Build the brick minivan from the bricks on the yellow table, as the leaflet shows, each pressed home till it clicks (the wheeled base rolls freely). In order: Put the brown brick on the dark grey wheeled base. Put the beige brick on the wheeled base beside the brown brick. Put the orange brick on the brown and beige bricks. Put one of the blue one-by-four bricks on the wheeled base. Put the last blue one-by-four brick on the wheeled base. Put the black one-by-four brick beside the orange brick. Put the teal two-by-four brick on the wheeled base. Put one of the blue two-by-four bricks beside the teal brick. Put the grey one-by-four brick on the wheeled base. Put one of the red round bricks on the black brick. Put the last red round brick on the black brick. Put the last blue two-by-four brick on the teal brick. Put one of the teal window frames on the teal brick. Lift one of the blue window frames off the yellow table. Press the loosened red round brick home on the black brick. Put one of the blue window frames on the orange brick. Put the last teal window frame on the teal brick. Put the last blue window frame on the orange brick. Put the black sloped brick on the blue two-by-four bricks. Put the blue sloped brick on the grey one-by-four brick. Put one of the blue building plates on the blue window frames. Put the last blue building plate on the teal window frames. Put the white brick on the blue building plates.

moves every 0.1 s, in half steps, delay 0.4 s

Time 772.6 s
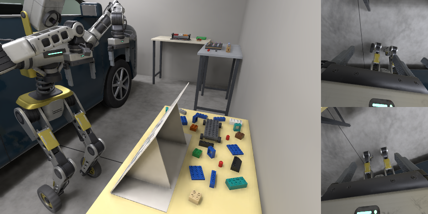C527 R415571449500600500449500414110e377534390 L448562502500600500449500414110e432497572

hold
R500494500 L500494500
R500482500e500482500 L500482500e500482500
R500464500e500464500 L500466500e500464500
R500454500e500454500 L500454500e500456500
R500450500e501454502 L500448500e498456501
R500452500e501456502 L500452500e498458501
R500460500e500460500 L500460500e500460500
R500468500e500464500 L500470500e502462499
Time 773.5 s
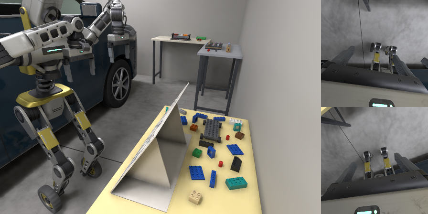C527 R416562449500600500449500414110e377527390 L448554502500600500449500414110e431491572

R500482500e499476498 L500482500e504470499
hold
hold
R500500500
hold
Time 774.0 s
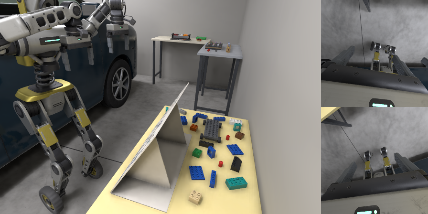C527 R415554449500600500449500414110e377517390 L448545502500600500449500414110e432480572

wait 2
L505500503
L511498507499498498500
L515498514499494496500e491498511
L520496519498494494500e485496513
L526496524500492494500e484496515
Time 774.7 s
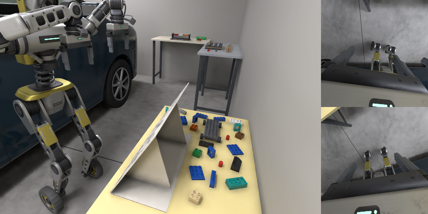C527 R415554449500600500449500414110e377517390 L448545502500600500449500414110e432481572

L531496528500490492500e483500520
L536494535498490492500e480500525
L538494543497488490500e478502530
L542494548499486490500e476504530
L541496554499486490500e474506531
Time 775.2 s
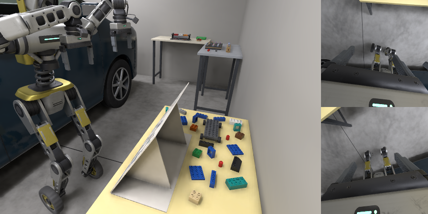C527 R415554449500600500449500414110e377517390 L453545507504600500454502411110e428480576

L543498560497486490500e471508536
L542500565497486490500e470512538
L540502570497484490500e470516538
L536506573497484490500e468520539
L533510576496486493500e468522539
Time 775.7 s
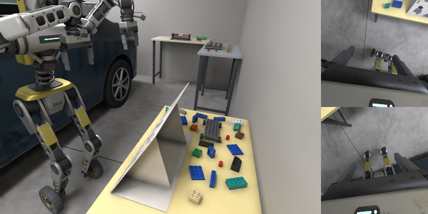C527 R415554449500600500449501414110e377517390 L464543520513599498466503406110e421482585

L529516577496486493500e470528538
L527524576496486493500e474532537
L522532575496488495500e475536537
L517538570497490497500e479540533
L513544565498492499500e482544530
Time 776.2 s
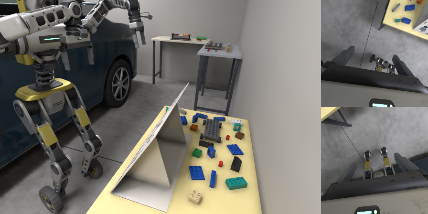C527 R415554449500600500449501414110e377517390 L474545540521598496479501402110e413488596

L511548557498494501500e487544527
L507554550496496501500e487548527
L504560543496498501500e490548524
L504562534498500501500e495548518
L503564524499502502500e500546515
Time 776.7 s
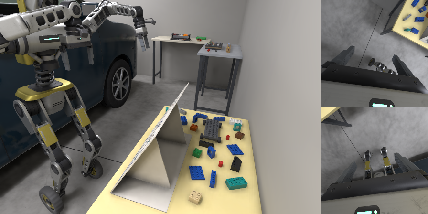C527 R415554449500600500449501414110e377517390 L479555559525597494489497401110e407500605

L501566516499504502500e503546511
L501564510499506502500e503548511
L499562502499510502500e510546505
L499558496501510504500e513538502
L500556494503510503500e516534499
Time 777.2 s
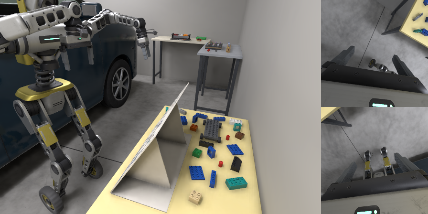C527 R415554449500600500449501414110e377517390 L481572569524597491489494401110e406513610

L501552489502512501500e515534500
L498548488502514501500e511532501
L500542487502514501500e514528498
L500538487502512501500e517520495
L500534487504512499500e515518495
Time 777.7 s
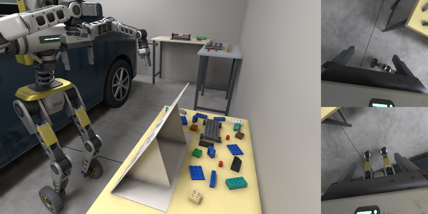C527 R415554449500600500449500414110e377517390 L481589568520597489480494402110e409524611

L500530487504512499500e515516495
Re499502498 L501526489504512499500e513514494
L502522491504510499500e510510493
L502518491502508499500e510506493
L502514493502506501500e508508493
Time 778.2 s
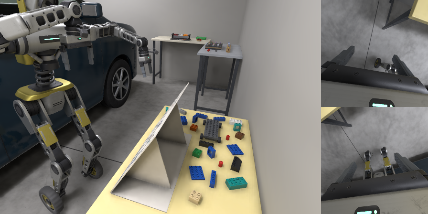C527 R415554449500600500449500414110e377517390 L481600565519598490468496405110e413530610

L503510495502506499500e507508496
L501508496502504499500
L499504498502502499500
L499502498
hold
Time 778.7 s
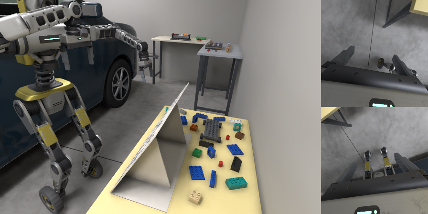C527 R415554449500600500449500414110e377517390 L482605562518598491460499408110e416532609

hold
hold
B503500499
B509500495
L500500500 B518500491
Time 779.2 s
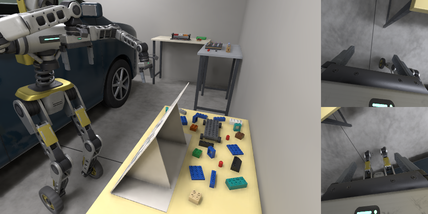C527 R415554449500600500449500414110e377517390 L482606562518598492458500409110e416532609

B528500486
B537499482
B545499478
L501500497 B551499474
B556499471
B561498469
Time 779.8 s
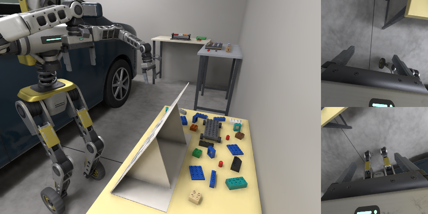C527 R422554442501600500447500416110e383517382 L491606553518598491455500410110e430532600

B565498468
B567498466
B568498466
L500500500500502500500 B568498466
B566498467
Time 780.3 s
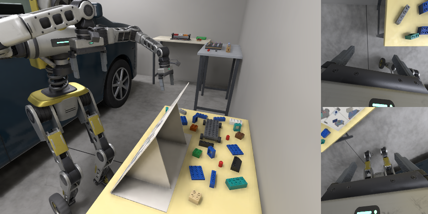C527 R440554417500600500438500422110e396517361 L522606520517598489446500416110e468532572

L500500500500500500500 B563498468
B559498470
B554498473
B547499476
B540499479
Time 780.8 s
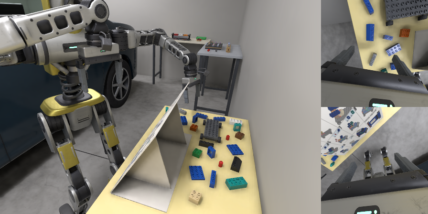C527 R462554381500600500427500431110e409517335 L557606472515598487434500425110e507532535

B532499483
B524500488
B514500493
L500500503 B506500497
hold
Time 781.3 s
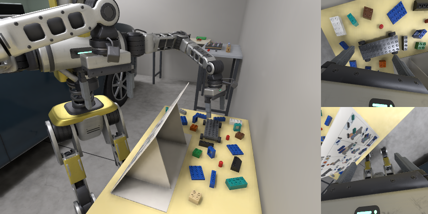C527 R471554359500600500422500438110e414517317 L573606442514598486428500430110e530532507

hold
hold
L500500500
hold
hold
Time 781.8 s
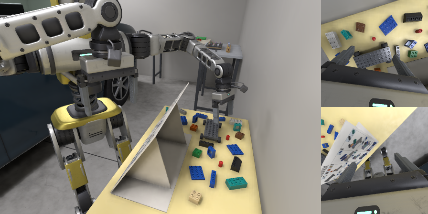C527 R473554354500600500421500439110e415517314 L576606435514598485427500432110e533532503

E500508
E500531
E500557
E500571
E500562
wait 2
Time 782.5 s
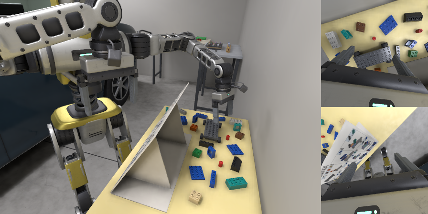C527 R473554354500600500421500439110e415517314 L576606435514598485427500432110e533532503

hold
hold
hold
hold
hold
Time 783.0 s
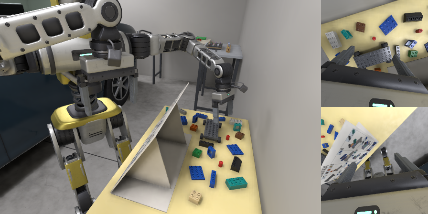C527 R473554354500600500421500439110e415517314 L576606435514598485427500432110e533532503

L520512499
L540526499500500500460
L559536497500500500460
L569542496500500500460
L569542496500500500482
L566540496
L552532497
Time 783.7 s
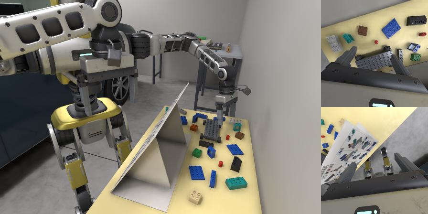C527 R473554354500600500421500439110e415517314 L584611434514598485427500432070e538532498

L536520497
L517510499
L506502501
hold
hold
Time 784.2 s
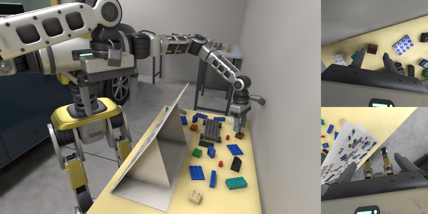C527 R473554354500600500421500439110e415517314 L600620434513598485427500432052e546533486

L498522501
L498542501
L498542501
L500528500
L500514500
hold
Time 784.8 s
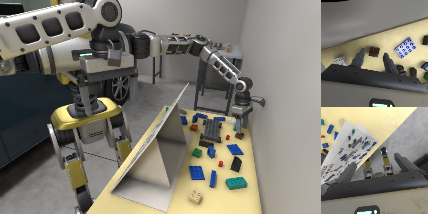C527 R473554354500600500421500439110e415517314 L600625434513598485427500432052e547535483

L500500500
L500500500500502500467
hold
hold
hold
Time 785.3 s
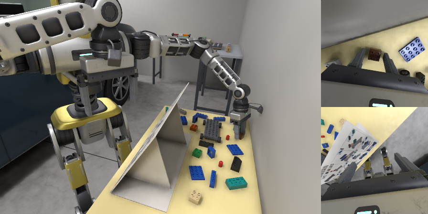C527 R473554354500600500421500439110e415517314 L600629434513598485427500432052e547536482

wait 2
L500488500
L498472501500498500500
L494448505500486500500
L485432510500476500500
L463440524500470500500
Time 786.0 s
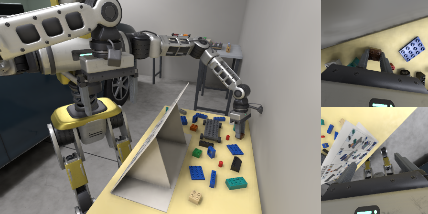C527 R473554354500600500421500439110e415517314 L600629434513598485426500432030e547535482

L442462539500468500500
L428486547500468500500
Re500500500 L425502550500468503500e448502562
L426512549500468503500e448504554
L433516544500472500500e452498546
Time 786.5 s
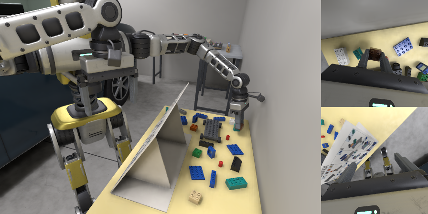C527 R473554354500600500421500439110e415517314 L594615438516598488440500420030e539532496

L446514535500478500500e462496533
L463510524501484502500e475500520
L482506512501492502500e488502510
Le498500501
hold
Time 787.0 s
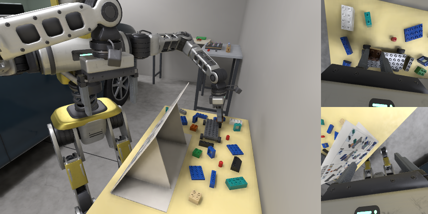C527 R473554354500600500421500439110e415517314 L575616451519598493465500406030e526532509

hold
hold
L500510500
L498518501
L498514501
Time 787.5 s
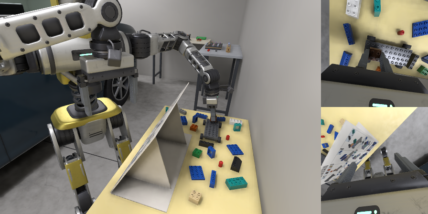C527 R473554354500600500421500439110e415517314 L571617453519598494470500404030e525532510

L500508500
hold
L500504500
L502512499
L503520500
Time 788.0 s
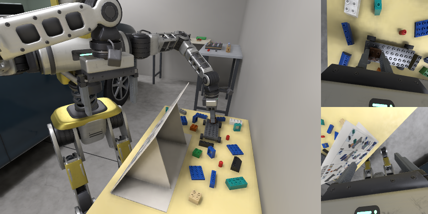C527 R473554354500600500421500439110e415517314 L571620453519598494470500405030e526532509

hold
hold
L501508502
L501502502
hold
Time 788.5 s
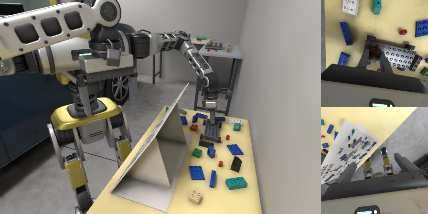C527 R472554354501600500421501439110e415517314 L571621453519598494470500405030e527532509

L501500502
hold
hold
hold
hold
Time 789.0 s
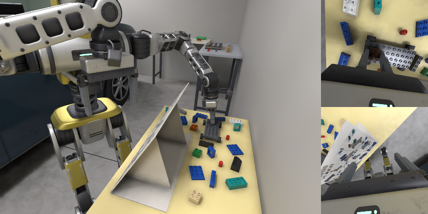C527 R473554354500600500421500439110e415517314 L571621453519598494470500405030e527532509

L500500500500498500511
hold
hold
L500488500
L500468500
